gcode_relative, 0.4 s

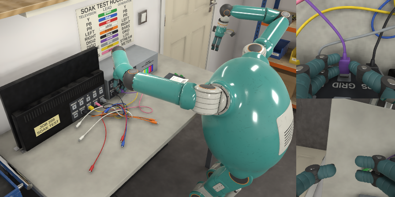R 342 -405 1051, 10 2 -99, -25 97 -1, 26, tips 0 -22 130, 12 21 131, -12 21 130. L 635 116 898, 2 -4 -100, 2 100 -4, 12, tips 0 13 144, 12 -17 147, -12 -16 147. Base. Camera -332 1072 1785, 51 -64 -57, -78 -63 1

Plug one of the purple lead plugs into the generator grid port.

T1 G91 G1 X0.0 Y0.0 Z0.0 A0.0 B0.0 C0.0 S26.4
T2 G91 G1 X5.3 Y0.2 Z-0.6 A0.0 B0.0 C0.0 S0.0
